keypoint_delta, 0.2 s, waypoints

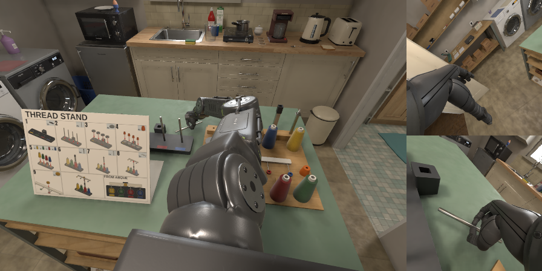R -67 603 726, -16 99 -7, -43 0 90, 0, tips 14 30 90, 16 45 91, 5 38 54, -8 35 49, -18 35 44. L -416 147 -173, 0 100 0, 99 0 -17, 81, tips 13 10 103, 18 -89 104, 3 -90 105, -11 -90 102, -24 -88 86. Base. Head -80 42. Camera 616, 0 67 74, 100 0 0

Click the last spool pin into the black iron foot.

R499489501502499495498499503t501503498i500496498m500500500r500500500l500500500 L500500500500500501500500501 B500500500
